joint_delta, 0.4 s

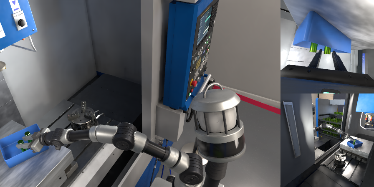R joints -21 54 -6 57 -6 4 12, 880 272 86, 88 24 -40, -26 97 0, 44. Torso joints 304. Camera -105 697 1121, 38 -67 -64, -87 -49 -1

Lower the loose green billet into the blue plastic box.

R461325465725504451503527
